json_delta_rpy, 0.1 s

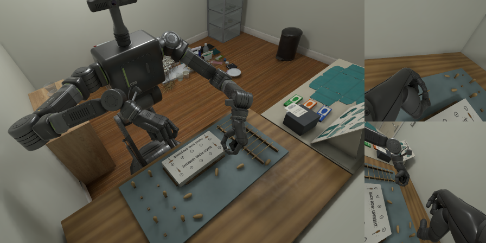R 490 -120 297, 33 5 -94, 74 61 29, 19, tips 16 23 106, 17 70 107, 6 44 74, -10 40 66, -21 39 59. L 585 76 150, -16 -70 -70, -99 11 11, 0, tips 18 -39 106, 19 -52 108, 7 -45 64, -10 -42 58, -22 -41 52. Base. Camera 929 -308 878, -59 35 -72, 60 80 -10

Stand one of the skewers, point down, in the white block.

{"left": {"position": {"x": -7.0, "y": -13.0, "z": 6.9}, "rotation": {"roll": -4.3, "pitch": -0.3, "yaw": 0.0}}}
